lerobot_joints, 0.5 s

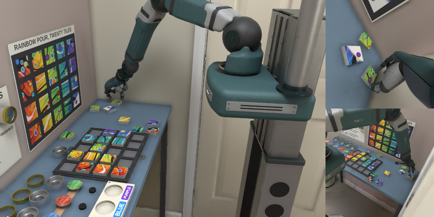R joints 39 69 83 -15 -37, 570 -428 40, -7 -40 -91, 98 -19 0, 32, tips 15 14 124, 15 79 125, 6 43 74. Torso joints 778. Base. Camera 227 899 593, 7 -91 -41, -100 -9 2
{"j1.pos": 39.3, "j2.pos": 68.7, "j3.pos": 82.9, "j4.pos": -14.9, "j5.pos": -36.7, "grip.pos": 33, "thumb_x.pos": 15.2, "thumb_y.pos": 14.4, "thumb_z.pos": 124.2, "index_x.pos": 15.3, "index_y.pos": 78.9, "index_z.pos": 125.5, "middle_x.pos": 6.2, "middle_y.pos": 43.3, "middle_z.pos": 74.3, "t1.pos": 777.7, "forward.pos": 0.0, "left.pos": 0.0, "turn_left.pos": 0.0}

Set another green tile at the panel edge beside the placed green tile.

{"j1.pos": 39.2, "j2.pos": 71.1, "j3.pos": 81.2, "j4.pos": -15.8, "j5.pos": -36.9, "grip.pos": 33, "thumb_x.pos": 15.3, "thumb_y.pos": 14.2, "thumb_z.pos": 124.2, "index_x.pos": 15.3, "index_y.pos": 78.2, "index_z.pos": 125.5, "middle_x.pos": 6.2, "middle_y.pos": 43.4, "middle_z.pos": 73.6, "t1.pos": 777.7, "forward.pos": 0.2, "left.pos": 0.0, "turn_left.pos": 0.0}
